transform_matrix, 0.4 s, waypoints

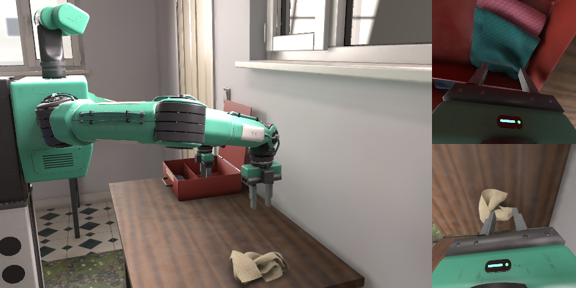R 608 -354 176, 0 1 -100, 100 6 0, 38. L 628 252 67, 0 0 -100, 1 -100 0, 70. Base. Camera 130 -1332 618, 32 92 -23, 94 -33 -2
right matrix: -0.062 0.998 -0.004 0.608 0.998 0.062 0.007 -0.354 0.007 -0.004 -1.000 0.176; gripper: 0.038
left matrix: 1.000 0.006 -0.003 0.628 0.006 -1.000 -0.003 0.252 -0.003 0.003 -1.000 0.067; gripper: 0.070
base: 0.000 0.000 0.000

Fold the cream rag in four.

right matrix: -0.178 0.984 0.002 0.632 0.984 0.178 0.004 -0.395 0.003 0.002 -1.000 0.167; gripper: 0.035
left matrix: 0.999 -0.050 -0.004 0.637 -0.050 -0.999 -0.004 0.255 -0.003 0.004 -1.000 0.109; gripper: 0.064
